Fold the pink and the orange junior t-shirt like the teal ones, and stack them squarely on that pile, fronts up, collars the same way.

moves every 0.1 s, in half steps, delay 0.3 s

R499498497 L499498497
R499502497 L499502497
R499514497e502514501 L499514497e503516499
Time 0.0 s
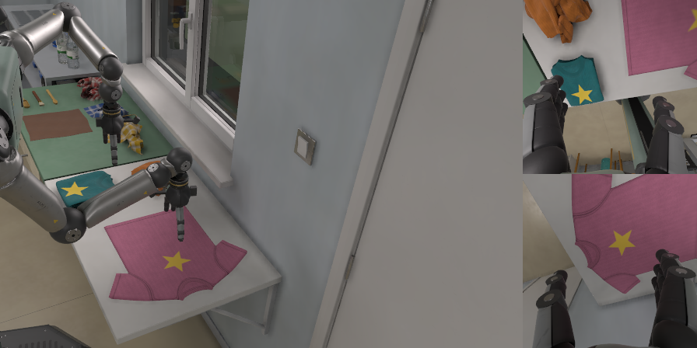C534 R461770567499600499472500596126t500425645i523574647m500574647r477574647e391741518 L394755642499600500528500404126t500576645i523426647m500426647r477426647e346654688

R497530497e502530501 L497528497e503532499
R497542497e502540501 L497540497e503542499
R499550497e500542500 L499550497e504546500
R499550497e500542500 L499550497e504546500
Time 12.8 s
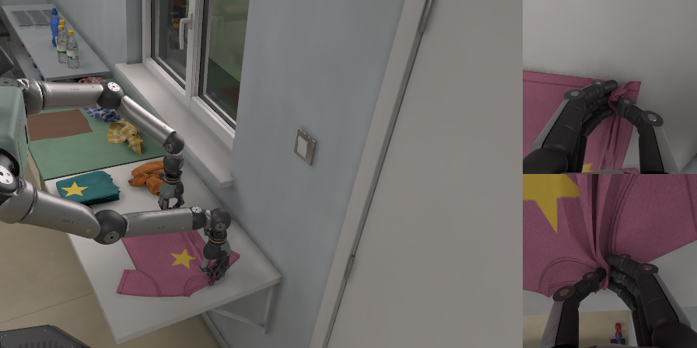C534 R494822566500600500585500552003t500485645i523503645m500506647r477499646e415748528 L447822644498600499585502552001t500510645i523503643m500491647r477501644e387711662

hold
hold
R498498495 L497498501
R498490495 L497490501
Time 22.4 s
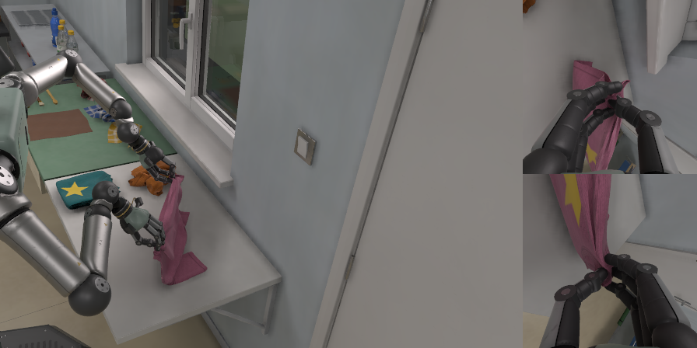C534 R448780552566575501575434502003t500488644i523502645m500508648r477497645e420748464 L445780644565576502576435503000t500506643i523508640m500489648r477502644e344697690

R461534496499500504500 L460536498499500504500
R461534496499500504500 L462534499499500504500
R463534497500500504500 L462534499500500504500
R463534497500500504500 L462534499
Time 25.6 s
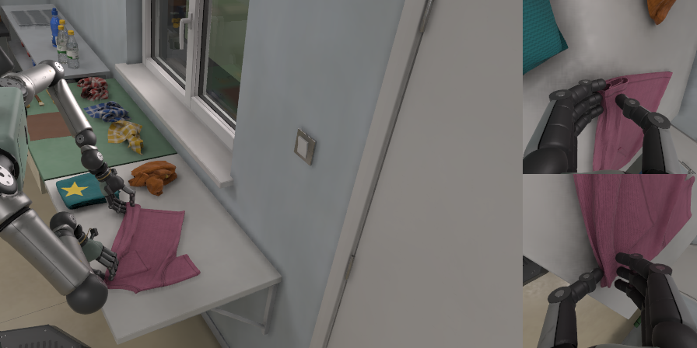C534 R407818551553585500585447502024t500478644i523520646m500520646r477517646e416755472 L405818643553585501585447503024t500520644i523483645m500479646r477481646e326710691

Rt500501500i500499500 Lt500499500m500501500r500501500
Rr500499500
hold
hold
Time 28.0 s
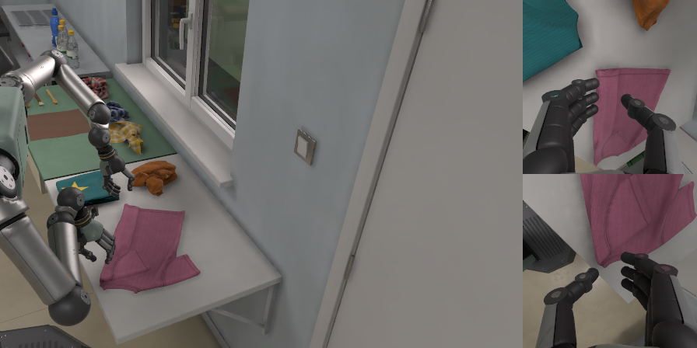C534 R403798551531595502595469502033t500474645i523525647m500524646r477524646e406762468 L401798643531595501595469502033t500526645i523476646m500476646r477476646e330700692

Re452520502 L501488498
R501500498 L501496498501500503500
hold
R499498497500500500500
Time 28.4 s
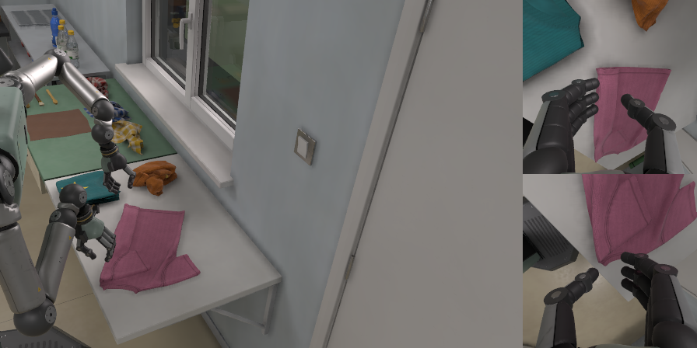C534 R403797551528596501596472502033t500474645i523525647m500524646r477524646e384774467 L401795643527596501596473502033t500526645i523476646m500476646r477476646e333699692

R499498497
hold
hold
hold
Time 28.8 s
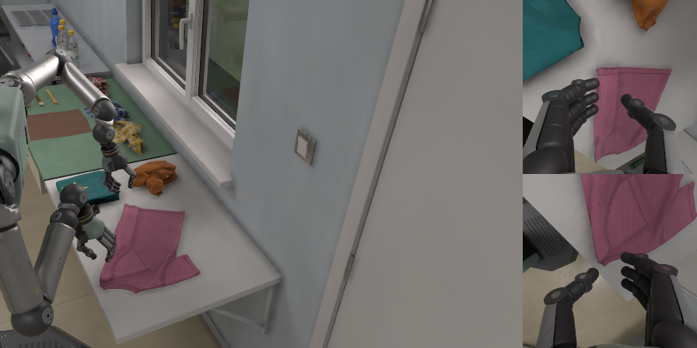C534 R403797551528596501596472502033t500474645i523525647m500524646r477524646e382775467 L401795643526597501597474502033t500526645i523476646m500476646r477476646e334698692

hold
R501500498
hold
R499500497
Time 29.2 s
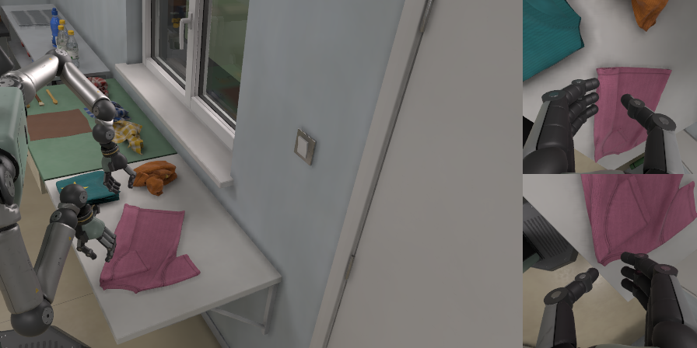C534 R403797551528596501596472502033t500474645i523525647m500524646r477524646e382775467 L401795643526597501597474502033t500526645i523476646m500476646r477476646e334698692

hold
hold
R508500501 L507498498499500502500
R521502506 L518498498500500504500
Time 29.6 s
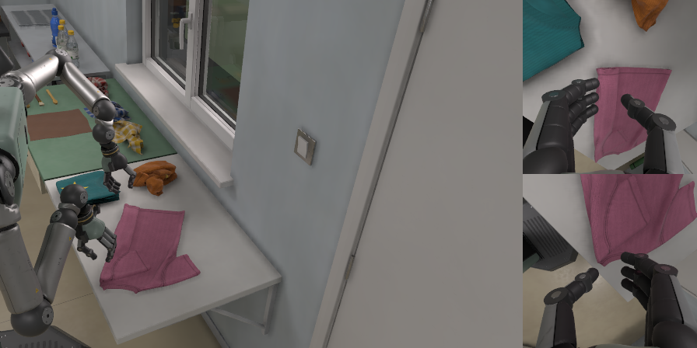C534 R403797551528596501596472502033t500474645i523525647m500524646r477524646e382775467 L401795643526597501597474502033t500526645i523476646m500476646r477476646e334698692

R535502509500502500500 L530500498500500506500
R546504513 L537502497499502508500
R560506518 L548504498500502511500
R567508520 L554504499501502513500
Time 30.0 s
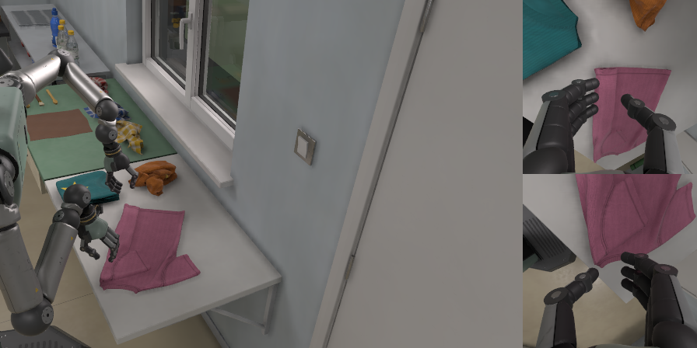C534 R407797552528596501596472502033t500474645i523525647m500524646r477524646e382775468 L404795643524597501597476502033t500526645i523476646m500476646r477476646e337698691

R571508520500502500500 L557506495500502513500e579492472
R571508520 L557506495500502513500
R571510520502502501500 L558508498500502513500
R573510523502502501500 L558508498500502513500
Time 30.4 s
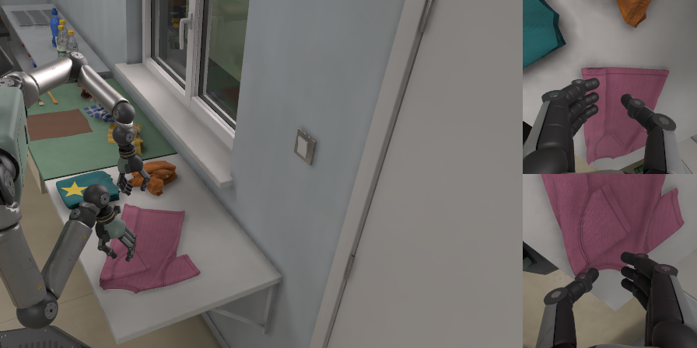C534 R420799556528596500596472501033t500474645i523525647m500524646r477524646e382776474 L414797643515599500599485501033t500526645i523476646m500476646r477476646e350698688

R571514522499502502500 L555512497500500511500
R571514522 L556514497501500509500
R571516520499500502500 L555518497501502509500
R570518519500500504500 L553520496502502507500
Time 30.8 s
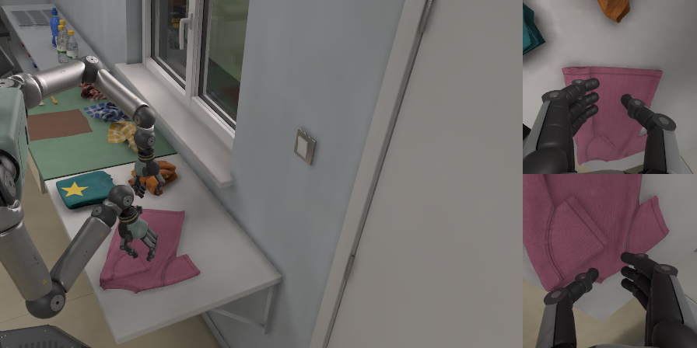C534 R436802561526597500597474499033t500474645i523525647m500524646r477524646e384778485 L427799643506600500600494499033t500526645i523476646m500476646r477476646e365697681

R570522519500502506500 L550522497500500504500
R568526519501502509500 L550526497500500504500
R568528519501500513500 L549534499
R566532518500500517500 L546540498501500503500
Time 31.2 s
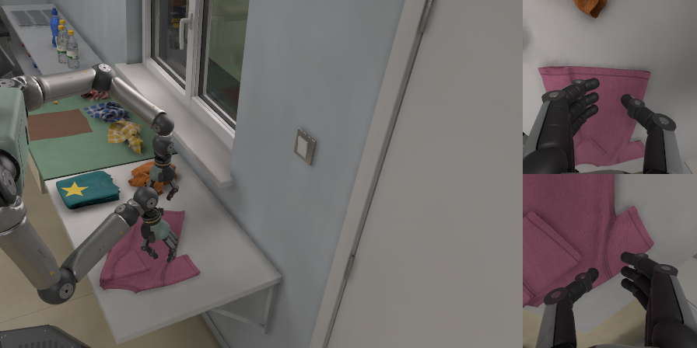C534 R452806566522597499597478499033t500474645i523525647m500524646r477524646e387777496 L439804643499600500600501499033t500526645i523476646m500476646r477476646e378699672

R555532514501500520500 L537540497
R541528511501500520500 L529538498500500500500
R526522505501498515500 L516530497
R514514503500498511500 L507520498
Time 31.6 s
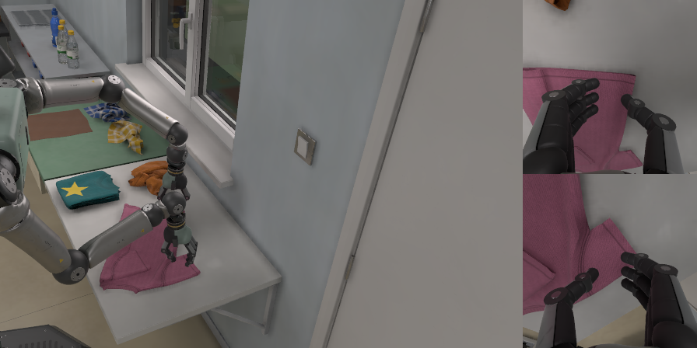C534 R466813570511599499599489498033t500474645i523525647m500524646r477524646e392773511 L450812643496600500600504499033t500526645i523476646m500476646r477476646e388704662

R504506500 L503508499
L499500497
hold
hold
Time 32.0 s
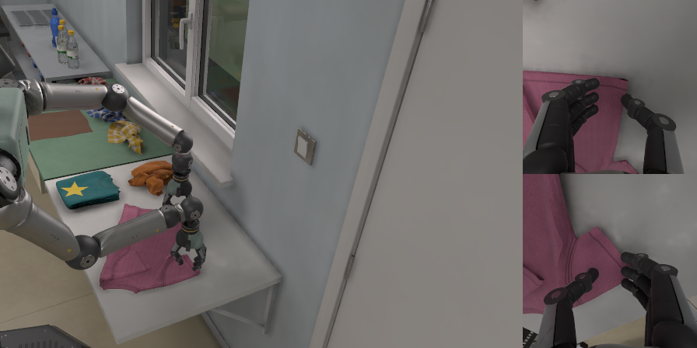C534 R471818572499600499600501499033t500474645i523525647m500524646r477524646e397767521 L454818643496600500600504499033t500526645i523476646m500476646r477476646e392709656

R499500497 L499500497
R498508499 L499506497
R498516499 L498514495
R499516497 L498516495
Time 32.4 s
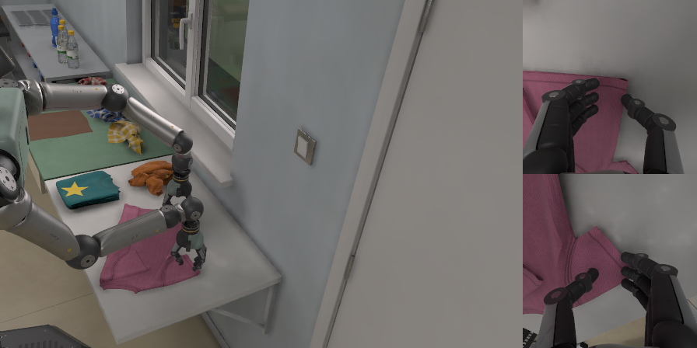C534 R472818572500600500600500499033t500474645i523525647m500524646r477524646e398767521 L454818643496600500600504499033t500526645i523476646m500476646r477476646e392709655

R499514497 L497514497
R498510499 L497508497
R498506499 L497504497
L498506499
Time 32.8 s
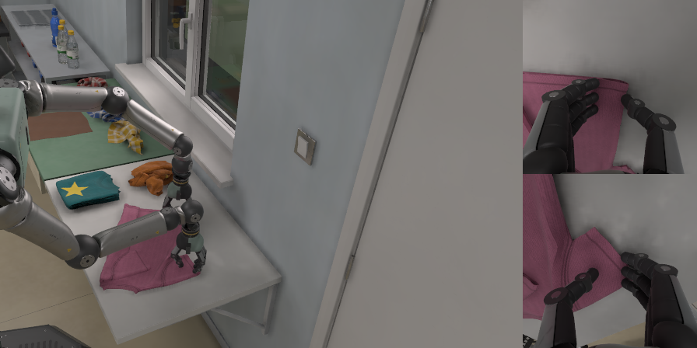C534 R472821572500600499600500499033t500474645i523525647m500524646r477524646e397767521 L454821642496600500600504499033t500526645i523476646m500476646r477476646e393711654

Rr500501500 L498504499
R499506497t500499500 Lt500498500i500501500m500501500
Rm500500501 Lt500495499i500502500m500502500r500502500
Rr500501501 Lt500494499i500503500m500503500
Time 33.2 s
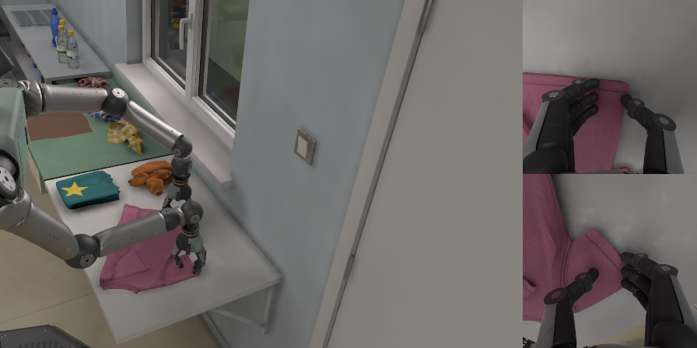C534 R472822572500600500600500499032t500474645i523525647m500524646r477524646e397767521 L454822642497600500600503499032t500526645i523476646m500476646r477476646e393712654

Lr500503500
Rm500501501
L498504499500500500500t500499500
Rt500500501
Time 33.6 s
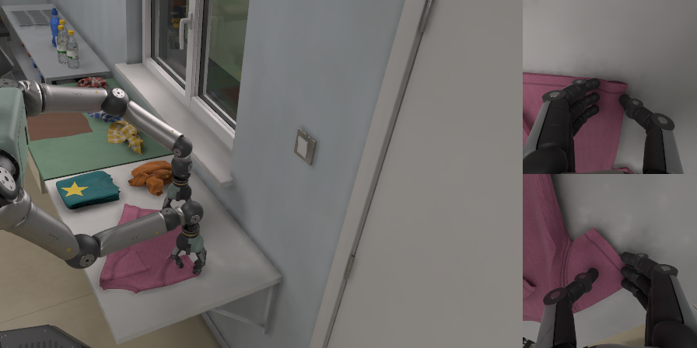C534 R472822572500600500600500499032t500474645i523525647m500524646r477524646e397767521 L454822642496600500600504499027t500522644i523477646m500477646r477477646e393712653

Rr500502501 Lt500501500
Rt500501500i500498500m500499500r500499500 Lt500499500i500502500m500502500r500501500
Rt500504500i500495500m500495500r500495500 L501504498500500500500t500492497i500506499m500506499r500505499
R496504499t500505500 Lt500483493i500510497m500510497r500510497
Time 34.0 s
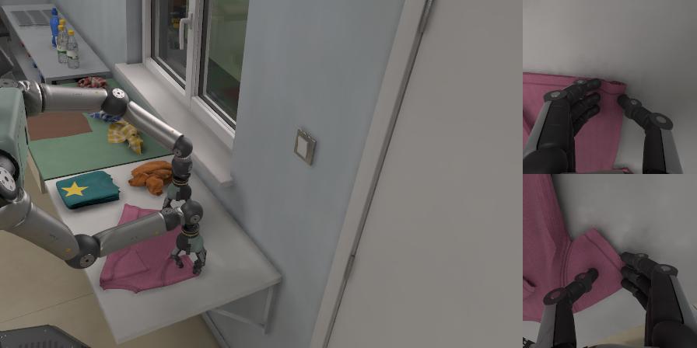C534 R472822572500600500600500499032t500474645i523525647m500524647r477524647e397767521 L453822642496600500600504499024t500520644i523478646m500478646r477478646e393712653

Ri500495500m500495500r500495500 Lt500478490i500513496m500513496r500513496
Rt500505500i500495500m500495500r500495500 L498502499t500482492i500511497m500511497r500511497
Rt500505500i500495500m500496500r500495500 Lt500488495i500508498m500508498r500508498
R497504497t500505500i500495500m500496500r500495500 L498500499t500490496i500506499m500509498r500506499
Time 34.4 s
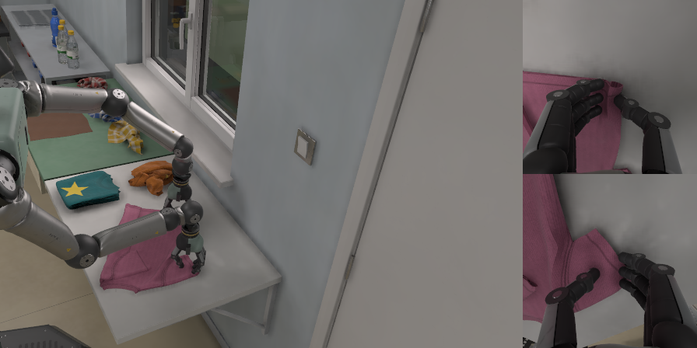C534 R472822572500600500600500499026t500477645i523521647m500520646r477520646e397767521 L454822642495600500600505499010t500512641i523485644m500485644r477484644e394712653

Rt500505500i500495500m500496500r500495500 L498502499m500510498r500505500
R499506497t500505500i500495500m500496500r500495500 Lt500490496i500504500m500511498
Rt500505500i500495500m500496500r500496500 L496504499i500504500m500512497r500504499
Rt500504500i500495500m500496500r500496500 Lt500489495r500504499
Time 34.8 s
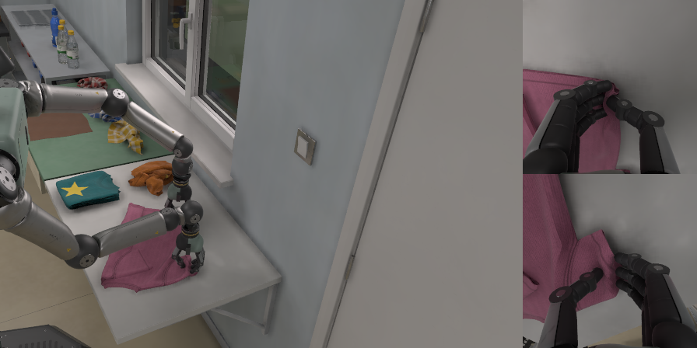C534 R471822572500600500600500499017t500481645i523516647m500516646r477516646e397767521 L454822642496600500600504499000t500504638i523493642m500487644r477492642e394712653

R499504497t500504501i500495500m500496501r500496501 Lt500488494i500504499m500513496r500504499
Rt500504501i500495500m500496501r500496501 Lm500514496r500504499
Rt500504500i500494499m500496500r500496500 Lt500487494i500503499r500504499
Rt500505500i500494500m500495500r500494500 L496504499t500487493i500503499
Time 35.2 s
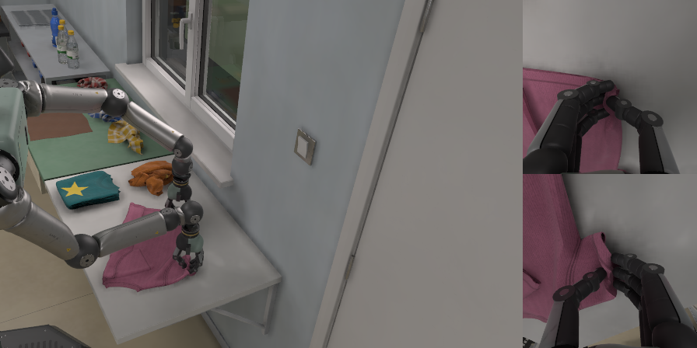C534 R472822572500600500600500499008t500486645i523510647m500512646r477511646e397767521 L454822642496600500600504499000t500503639i523496642m500487645r477495643e394712653

Rt500506500i500495500m500495500r500494500 Lm500515495
Rt500501500i500495500m500494500 Lt500487493m500516495r500503499
Rt500506498i500497499m500496499r500497499 Li500502500
Rt500517492i500492496m500490496r500492496 Lr500503499
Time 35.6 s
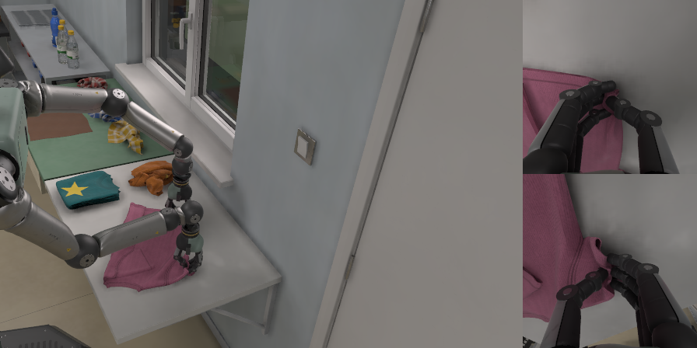C534 R472822572500600500600500499002t500489645i523505646m500508647r477506647e397767521 L454822642496600500600504499000t500503640i523499642m500486646r477498642e394712653

Rt500526486i500488494m500485493r500488494 Lt500486492
Rt500528483i500488493m500483492r500488493 Lm500517495r500503499
Rt500527484i500491495r500492495 Li500501499m500517494
Lr500503499
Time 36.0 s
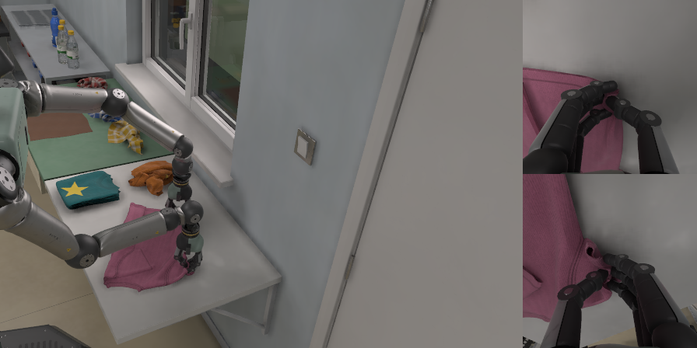C534 R472822572500600500600500499001t500490646i523499645m500508648r477499645e397767521 L454822642496600500600504499000t500503640i523501642m500486646r477499642e394712653

Ri500498499r500498499 Lt500485492
Rr500499500 Li500501500
hold
Lm500518494
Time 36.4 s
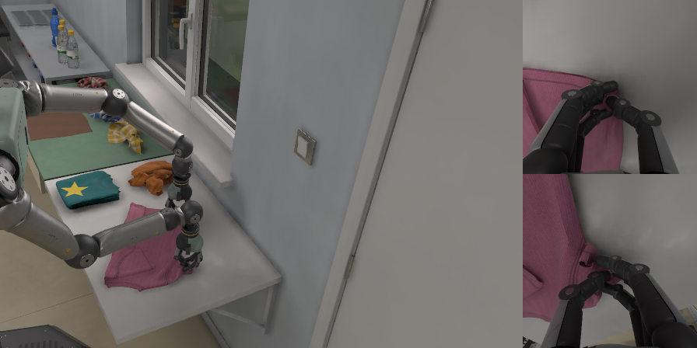C534 R471822572500600500600500499000t500492645i523489640m500510647r477491640e397767521 L454822642496600500600504499000t500503640i523502641m500486646r477500642e394712653

Lt500485491i500501500r500503499
hold
Li500501500
R497502497 L496504499
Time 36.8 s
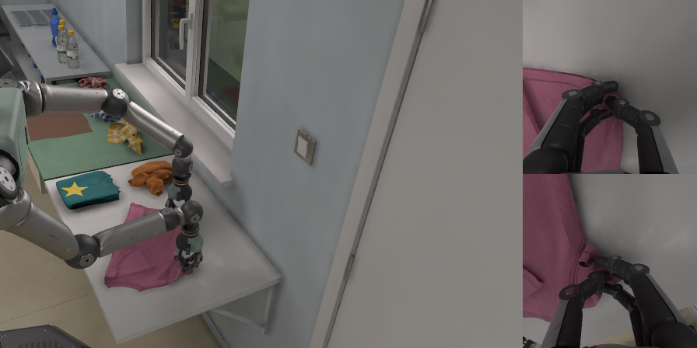C534 R471822572500600500600500499000t500492645i523489640m500510647r477490641e397767521 L454822642496600500600504499000t500502641i523502641m500486647r477500642e394712653

R497496497501502498500 L496502499501500498500
R494486498501502496500 L494498500500502496500
R488476498500502496500 L494494500499502491500
R484468496500502494500t500519488m500477490 L494488500500502489500t500485491i500501500m500519493
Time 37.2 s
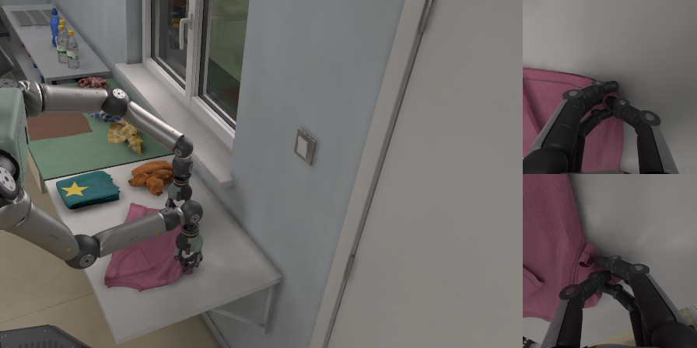C534 R471822572500600500600500499000t500493645i523489640m500511648r477490641e397767521 L454822642496600500600504499000t500502641i523503641m500486647r477501642e394712653

R480462497500502489500t500516490 L492482499500502487500m500520493r500503499
R474462497500502489500 L492482499499502485500
R469464497500502487500 L492482499499502485500t500486491i500501499
R465466498500502487500i500499500m500475489 L492484499500502483500m500521492r500503499
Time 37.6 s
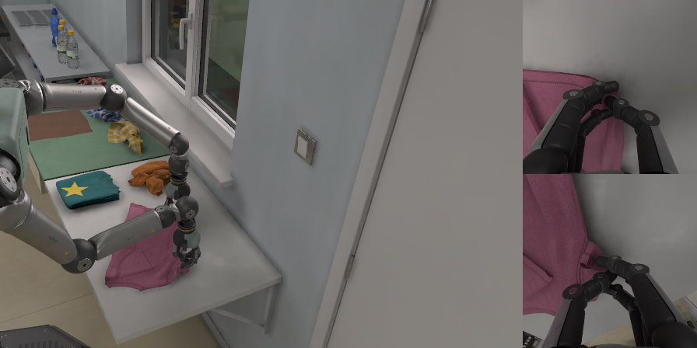C534 R469816572504600500600496497000t500502641i523489640m500515650r477490640e395769519 L453820642502600500600498497000t500501640i523503641m500485648r477501642e390711658

R465468498499502487500 L490484498500502483500t500486492i500501500
R462470499499500487500 L485486499499500485500i500501500
R460474498501500485500r500499500 L485486499499500487500
R458476497501500485500 L484490498499500487500m500522492
